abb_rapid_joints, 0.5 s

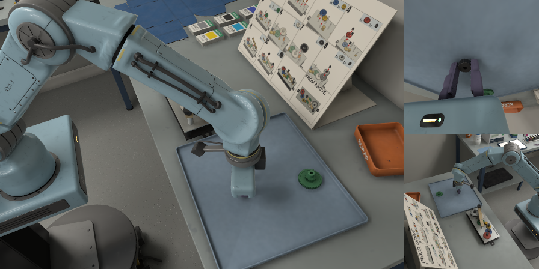R joints 32 44 -3 83 -14 61 -25, 555 -325 22, 1 0 -100, 45 89 0, 23. Torso joints 404. Base. Camera 396 -674 589, 16 67 -73, 92 -36 -12
MoveAbsJ [31.6,44.2,-2.8,83.1,-14.0,61.3,-25.0], vmax, fine, tool0;
g_MoveTo 23.0;
Set_torso [404.5];
Set_base [0.0,0.0,0.0];

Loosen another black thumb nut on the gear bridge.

MoveAbsJ [31.2,43.9,-2.8,83.3,-14.1,61.4,-24.7], vmax, fine, tool0;
g_MoveTo 33.6;
Set_base [-0.1,0.0,0.0];
